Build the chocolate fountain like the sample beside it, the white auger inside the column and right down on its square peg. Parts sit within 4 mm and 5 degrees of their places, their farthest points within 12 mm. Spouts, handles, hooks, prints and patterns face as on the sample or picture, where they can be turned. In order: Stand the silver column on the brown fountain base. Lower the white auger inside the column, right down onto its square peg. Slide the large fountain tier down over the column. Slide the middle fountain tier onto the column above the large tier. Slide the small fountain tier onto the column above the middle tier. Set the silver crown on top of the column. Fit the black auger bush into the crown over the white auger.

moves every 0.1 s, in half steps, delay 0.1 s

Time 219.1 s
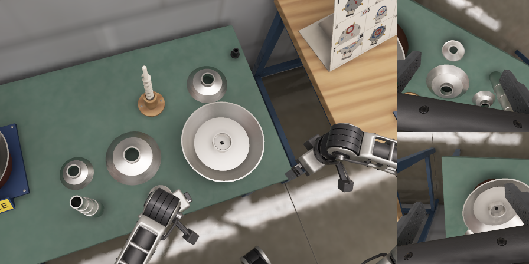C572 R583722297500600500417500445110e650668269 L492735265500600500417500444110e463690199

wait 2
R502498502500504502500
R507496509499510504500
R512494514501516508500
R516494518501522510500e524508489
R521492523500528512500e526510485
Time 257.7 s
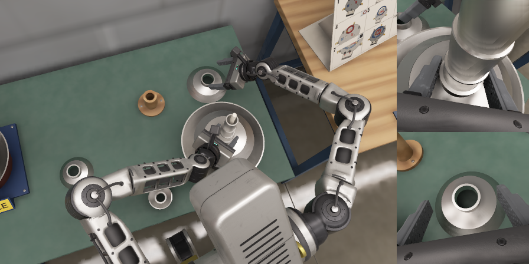C572 R529782390431568522531500595090e618720332 L537760330546560565582500442057e451695270

L500502500500500500528
hold
hold
L500500500
R498504502 L497496496
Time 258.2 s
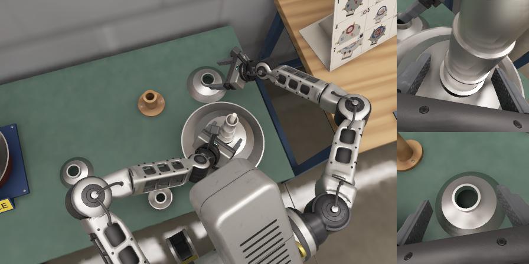C572 R529782390431568522531500595090e618720332 L537760330546560565582500442085e451695270

R494510503502500500500 L490488487
R487524504 L478472471e483470476
R479540505 L466456453e467450455
R475548507 L449452441e456450438
R477544507 L429458438498496502500e444454420
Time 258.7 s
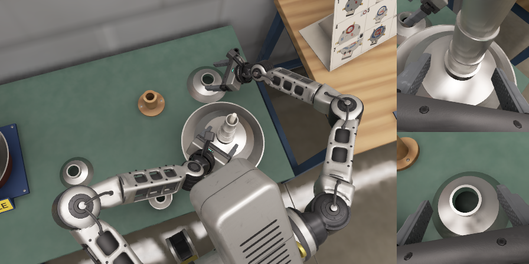C572 R526789391431568523531500595090e615723333 L531753322546560565582500442085e447689265

R483534508 L415470441e439462407
R487526504 L404484445498494502500e433482396
R492514503500502500460 L398494448496494501500e434500387
R498508502500502500460 L396498450496492501500e439514377
R500500500500500500460 L395500454496492501500e448522372
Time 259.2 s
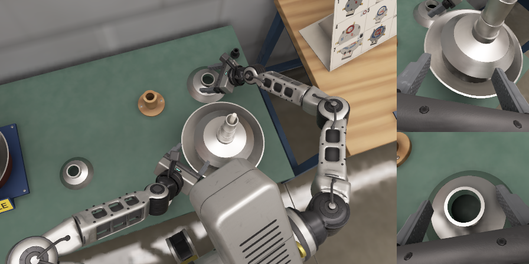C572 R522796393431568523532500595057e608729334 L505747306542562566585499447085e427683232

R500500500500500500460 L394506460496494503500e456534371
R500500500500500500490 L392512466496494503500e470544377
R500500500500500500490 L391520472498492502500e479556382
R500500500500500500490 L391528482498492502500e485572397
L390536490496492501500e494578421
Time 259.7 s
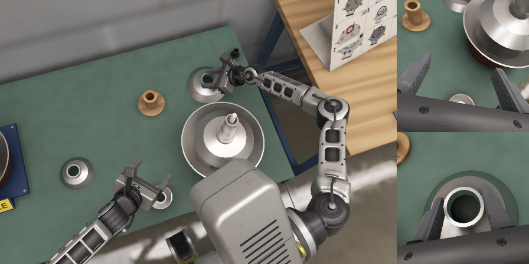C572 R522796392431568523532500595050e608729334 L477751297536564567588499453085e420697201

L392544496496494503500e500568441
L395548502496494503500e501552462
L397552505496494503500
L398552507498492504500
L398552509498492504500
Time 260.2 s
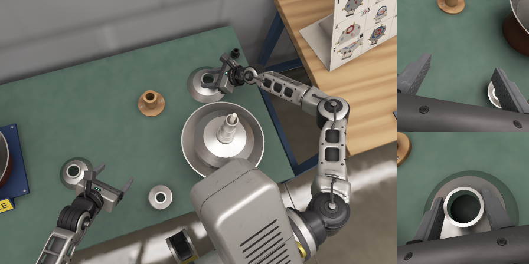C572 R522796392431568523532500595050e608729334 L449763297531567567591499459085e420709191

L398552509498494502500
L398550509498494502500
L398550507498492504500
L402550507498494504500
L408546506498494502500
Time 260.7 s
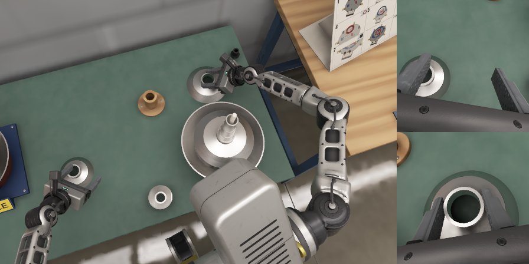C572 R522796392431568523532500595050e608729334 L422777299526569567593499464085e419712196

L427536507498494502500
L449526503
L471514502
L488506500
hold
